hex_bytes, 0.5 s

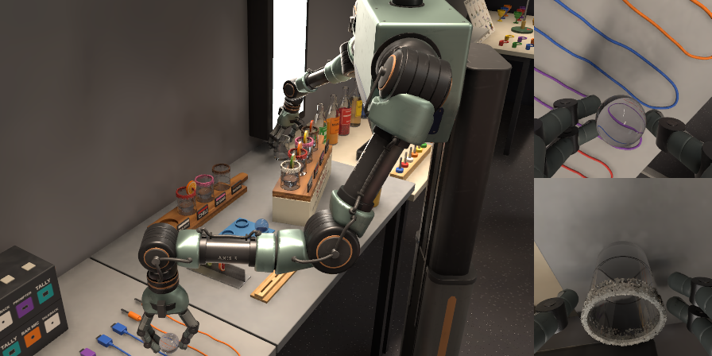R 57 909 1921, -19 97 17, -68 -1 -74, 76, tips 0 -47 145, 12 46 147, -12 45 147. L -197 859 868, 0 100 -1, 100 0 -3, 36, tips 0 26 146, 12 -27 147, -12 -26 146. Base. Camera 970, 0 48 88, 100 0 0

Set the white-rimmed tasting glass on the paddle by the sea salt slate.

8008008008008008009768008A980180075D80080075A800800800800800800800D60800800800800800800800800800800800800
